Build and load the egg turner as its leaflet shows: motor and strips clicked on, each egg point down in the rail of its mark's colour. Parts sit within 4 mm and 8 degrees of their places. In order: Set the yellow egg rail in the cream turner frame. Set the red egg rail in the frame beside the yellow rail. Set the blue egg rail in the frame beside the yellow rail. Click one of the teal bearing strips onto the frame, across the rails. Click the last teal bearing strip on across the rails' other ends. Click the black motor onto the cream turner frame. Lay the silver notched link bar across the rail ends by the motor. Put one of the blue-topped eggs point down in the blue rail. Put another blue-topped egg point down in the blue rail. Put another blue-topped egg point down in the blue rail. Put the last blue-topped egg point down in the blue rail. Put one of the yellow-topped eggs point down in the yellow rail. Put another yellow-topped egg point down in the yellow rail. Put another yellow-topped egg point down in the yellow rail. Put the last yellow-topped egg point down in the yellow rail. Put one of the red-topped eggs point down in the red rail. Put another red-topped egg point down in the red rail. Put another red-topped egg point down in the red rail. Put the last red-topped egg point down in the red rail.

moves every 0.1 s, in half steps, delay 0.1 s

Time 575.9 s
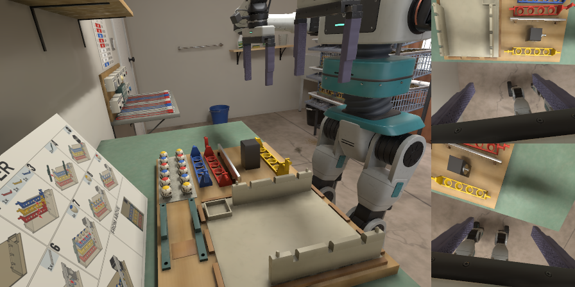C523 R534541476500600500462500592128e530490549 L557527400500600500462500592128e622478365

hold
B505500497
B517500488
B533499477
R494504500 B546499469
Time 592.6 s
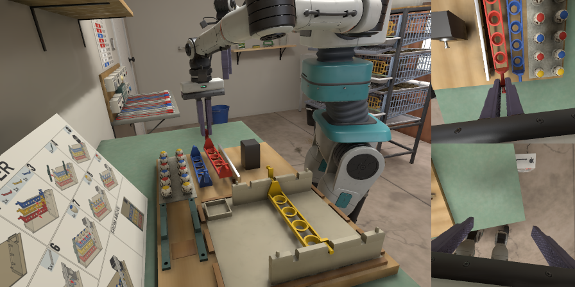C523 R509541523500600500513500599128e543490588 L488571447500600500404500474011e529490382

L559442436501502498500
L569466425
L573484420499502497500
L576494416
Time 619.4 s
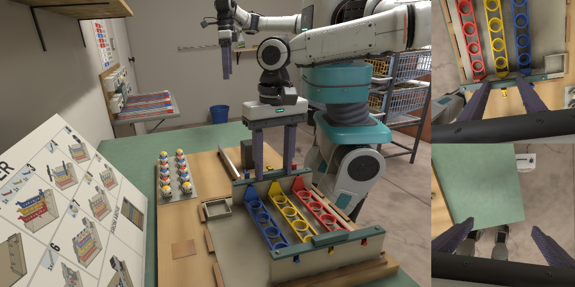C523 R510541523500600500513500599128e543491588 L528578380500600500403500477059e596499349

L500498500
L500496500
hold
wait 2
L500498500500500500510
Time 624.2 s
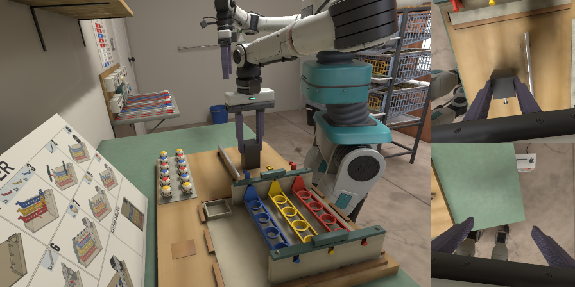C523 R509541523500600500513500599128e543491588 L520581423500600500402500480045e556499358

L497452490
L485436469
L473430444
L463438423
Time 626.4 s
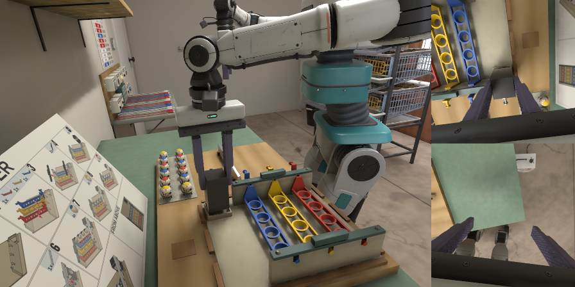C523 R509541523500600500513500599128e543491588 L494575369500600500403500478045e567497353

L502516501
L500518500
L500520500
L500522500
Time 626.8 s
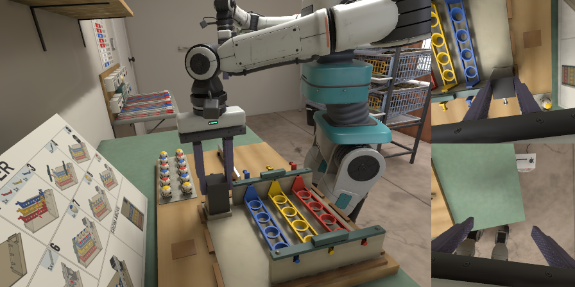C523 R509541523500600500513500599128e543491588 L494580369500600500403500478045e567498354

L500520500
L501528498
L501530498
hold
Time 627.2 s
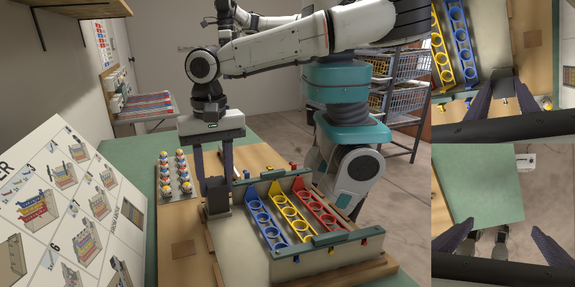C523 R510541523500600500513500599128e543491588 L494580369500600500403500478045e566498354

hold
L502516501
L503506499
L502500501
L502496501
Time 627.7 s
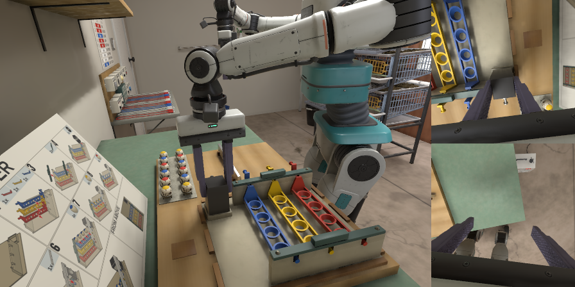C523 R509541523500600500513500599128e543491588 L494580369500600500403500478045e566498354

hold
hold
L500496500500500500510
hold
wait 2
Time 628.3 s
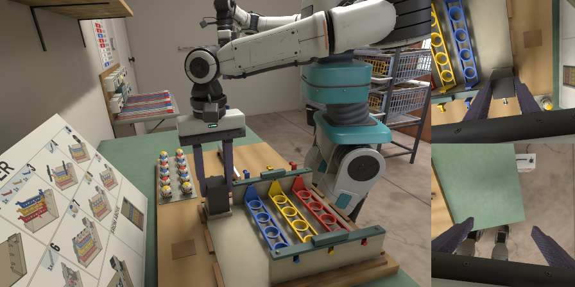C523 R509541523500600500513500599128e543491588 L494579369500600500403500478055e567498354

hold
hold
hold
hold
L502480501
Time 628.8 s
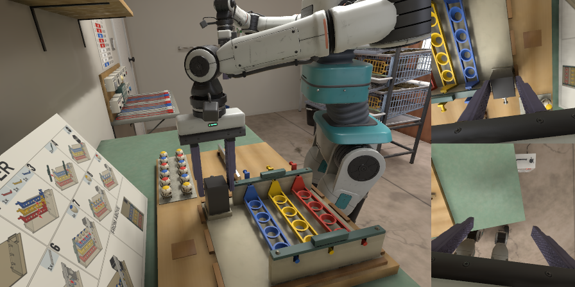C523 R509541523500600500513500599128e543491588 L494579369500600500403500478055e567498354

L502460505500500500471
L505454529
L507460560
L511480584
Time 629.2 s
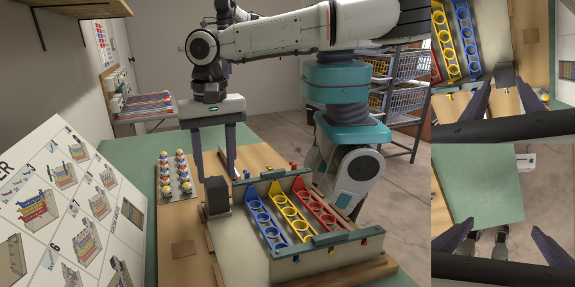C523 R509541523500600500513500599128e543491588 L496571376500600500403500478049e567497353

L513500596
L514512598
Re500502500 L514516598e465494515
L514516598e462494518
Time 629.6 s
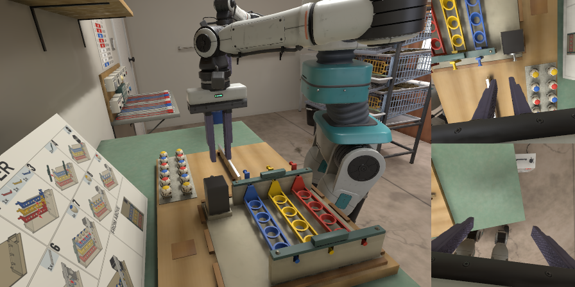C523 R509541523500600500513500599128e543491588 L499572399500600499403500478026e561497356

L514516598e453496524
Re502492501 L515520596
L513522589
L510522569
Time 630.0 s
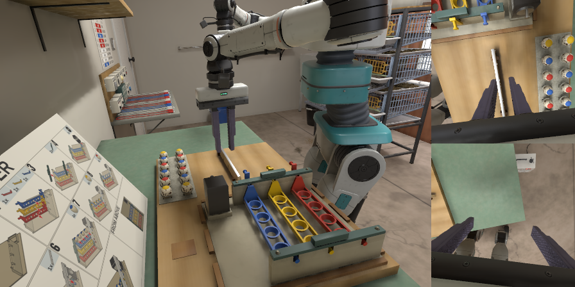C523 R509541523500600500513500599128e543491588 L502576418500600500403500478026e550497362

L506520544
L503512520
L502504507
hold
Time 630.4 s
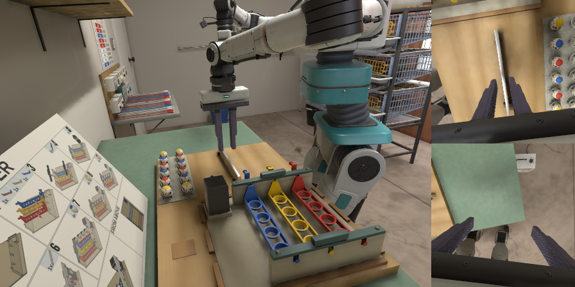C523 R509541523500600500513500599128e543491588 L503579424500600500403500478026e546498364

L500500500
L501504498
L501520498
L501538498
L499546497
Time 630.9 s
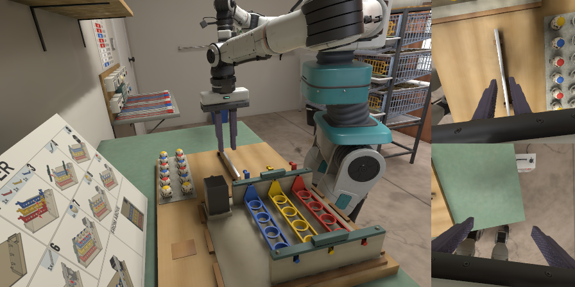C523 R509541523500600500513500599128e543491588 L503582423500600500403500478026e546499364

L500542500
L500524500
hold
hold
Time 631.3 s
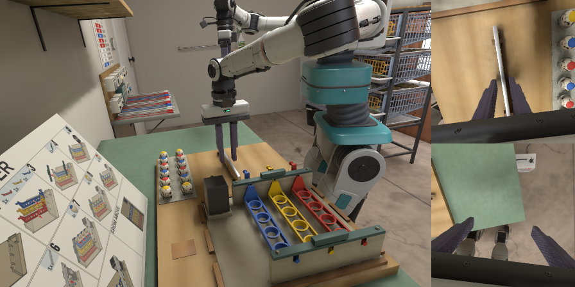C523 R509541523500600500513500599128e543491588 L503589423500600500403500478026e546501365

L500500500500500500474
hold
hold
hold
hold
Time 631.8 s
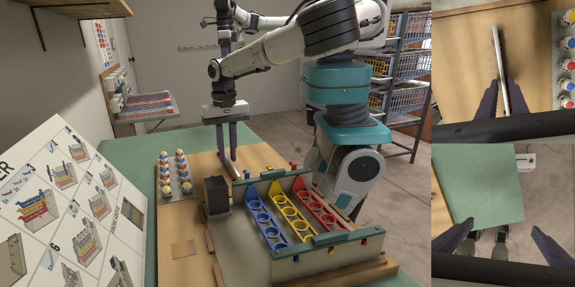C523 R509541523500600500513500599128e543491588 L503589423500600500403500478007e546501365

hold
hold
hold
L500476500
L501450496500502500500e509480493
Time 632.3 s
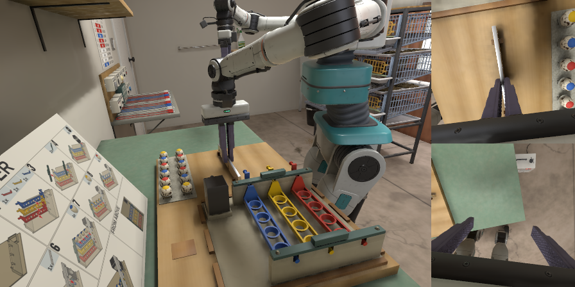C523 R509541523500600500513500599128e543491588 L503587423500600500403500478007e546501365

L506428483500512500500e521472484
L511416468500526500500e538474475
L518428449500546500500e550482471
L524446438498564499500
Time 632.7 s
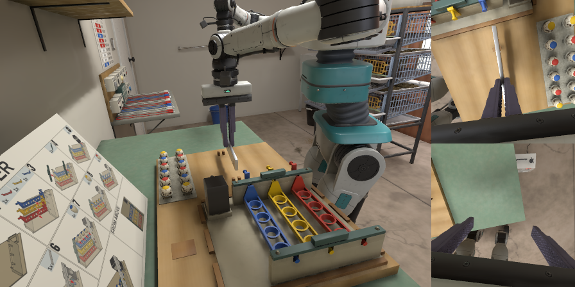C523 R509541523500600500513500599128e543490588 L505571417499600500400499498007e554495359

L524464438499572497500
L521476442499574497500
L520486443498576499500
L520488443498578499500
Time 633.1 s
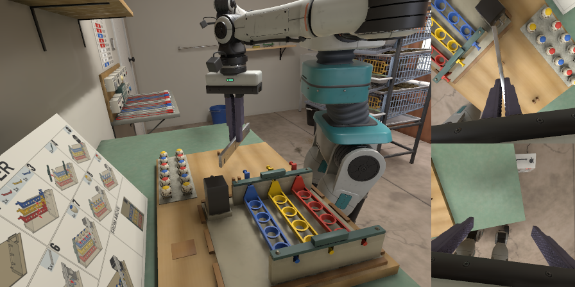C523 R509541523500600500513500599128e543490588 L510565403500600500414500551007e566496354

L521490442498576499500
L521492442500576500500
L525498435498576499500
L526504433498570499500
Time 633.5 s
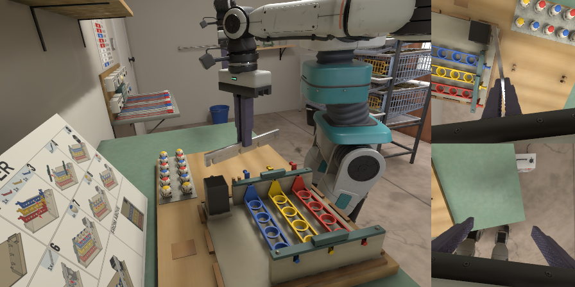C523 R509541523500600500513500599128e543490588 L515563390500600500456500590007e579497350

L517518451498546499500
L509530474498522499500
L504522489
L499508496500502500500
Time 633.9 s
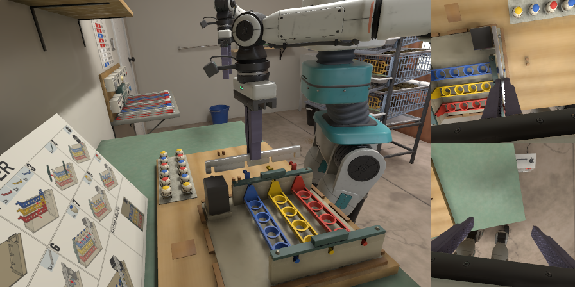C523 R509541523500600500513500599128e543490588 L517568383500600499478501597007e584498350

L500500500
hold
hold
hold
L497508501
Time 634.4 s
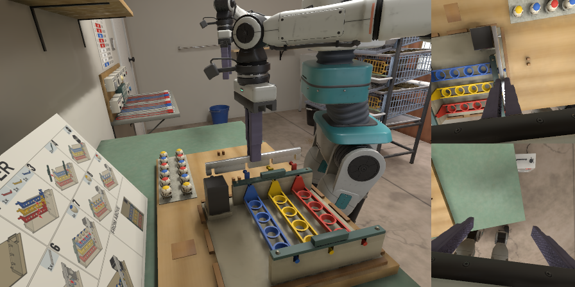C523 R509541523500600500513500599128e543490588 L517568383500600499478501598007e584498350

L497518501
L500522500
L500520500
L500518500
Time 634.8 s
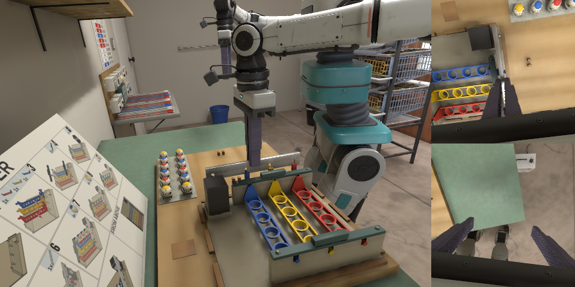C523 R509541523500600500513500599128e543490588 L517572383500600499478501598007e584498350

L500516500
L500510500
hold
hold
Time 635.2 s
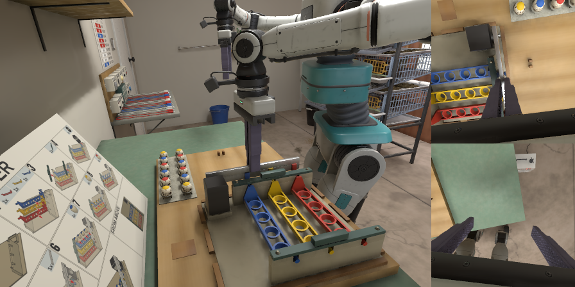C523 R509541523500600500513500599128e543490588 L517574383500600499478501598007e583498350

hold
L500500500500500500511
hold
hold
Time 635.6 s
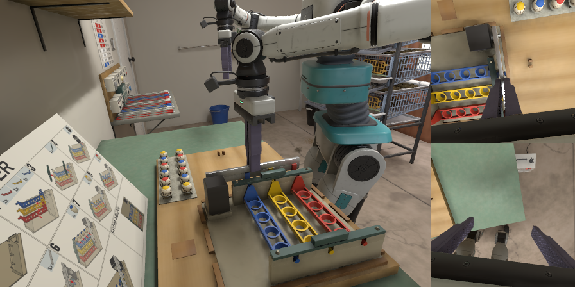C523 R509541523500600500513500599128e543490588 L517574383500600499478501598007e583498350

hold
hold
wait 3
L497482501500498500500
L490464505500492500521
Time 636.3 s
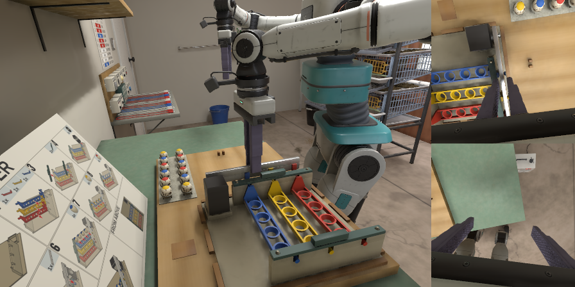C523 R509541523500600500513500599128e543490588 L517574383500600499478501597018e583498350

L463466515500472500500
L437480522500450500500
L429494526500436500500
Re501500498 L436502526500430500500e431488520
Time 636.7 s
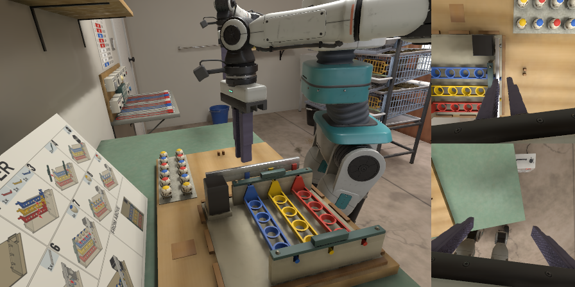C523 R509541523500600500513500599128e543490588 L507568386500600500452500588024e571497352

L441504524500430500500
L441504522499430502500
L444510521499430502500
L444510521501430503500
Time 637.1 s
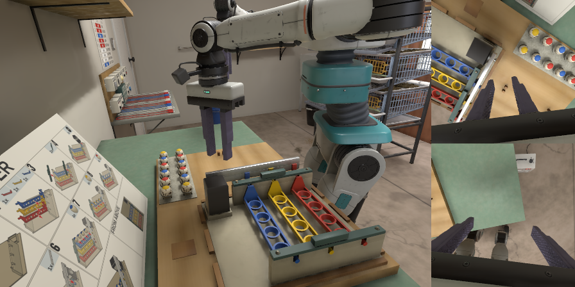C523 R509541523500600500513500599128e543490588 L493569392501600499411501545039e558495357

L441512522501430503500
L439518523499430502500
L434528525499436502500
L436536524499444502500e444504544
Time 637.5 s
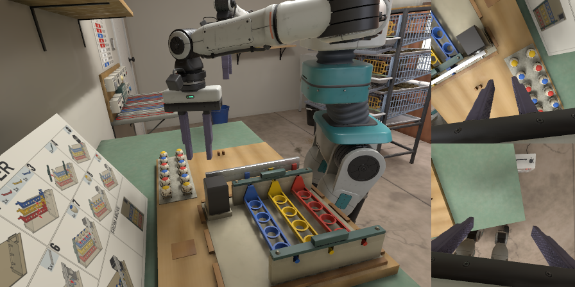C523 R509541523500600500513500599128e543490588 L481573397501600500400501501039e546496365

L454540516499464502500
L476536508501484503500
L493522502
L498508499
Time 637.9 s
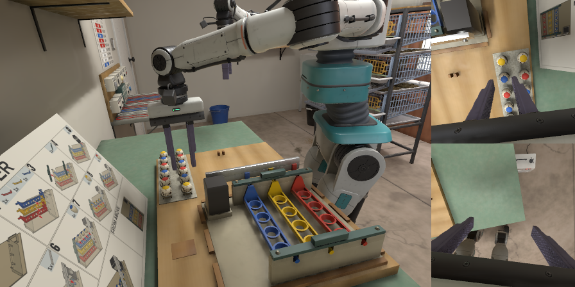C523 R509541523500600500513500599128e543490588 L473581400501600500403501478039e540498370

hold
hold
L500516500
L500534500
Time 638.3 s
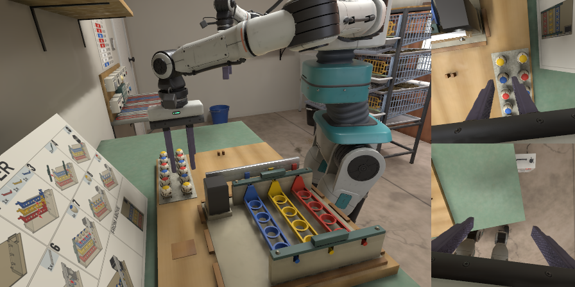C523 R509541523500600500513500599128e543490588 L472582400500600500402500478039e540499370

L500540500
L500536500
L500520500
L500508500
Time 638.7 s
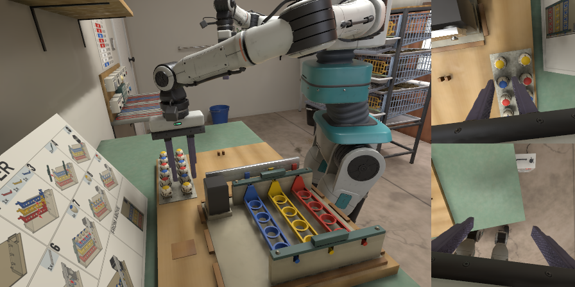C523 R509541523500600500513500599128e543490588 L472589400500600500402500478039e539501371

L500500500
L500500500500500500484
hold
hold
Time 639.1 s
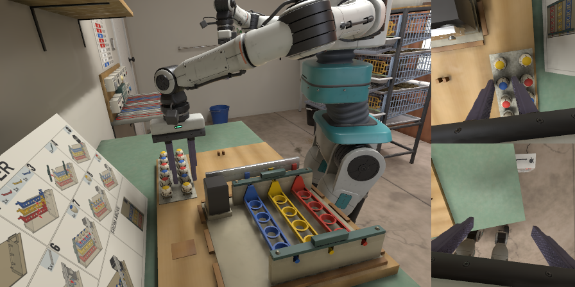C523 R509541523500600500513500599128e543490588 L472590400500600500402500478025e539501371

hold
hold
hold
L500478500500500500497
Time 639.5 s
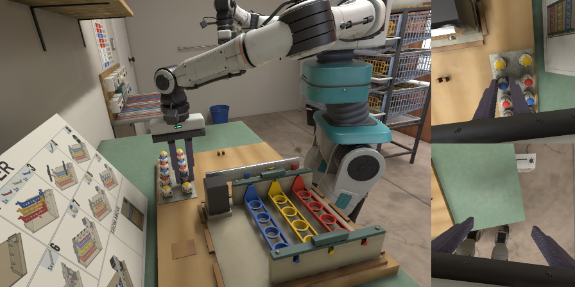C523 R509541523500600500513500599128e543490588 L473589400500600500402500478025e539501371

L503452499
L507426492
L516410480
L530414462
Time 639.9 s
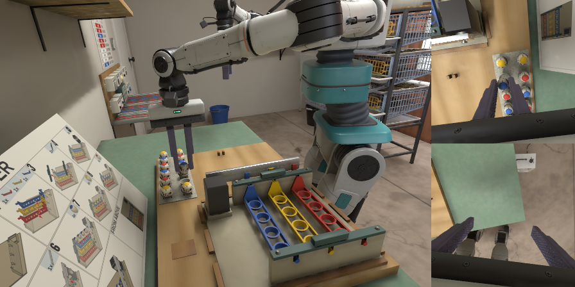C523 R509541523500600500513500599128e543490588 L475572397499600500402499478025e543496367

L545432444
L555458428
L562482420
L565498417
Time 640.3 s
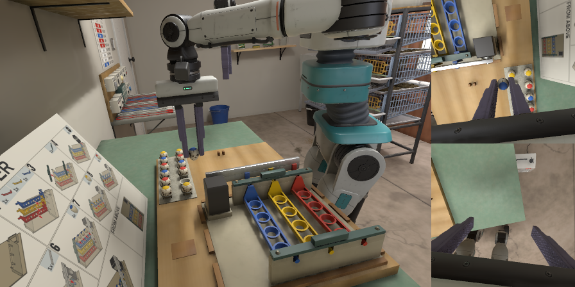C523 R509541523500600500513500599128e543490588 L487565381499600501402499478025e557495358

L565504417
L565508417
L565508417
L565508417
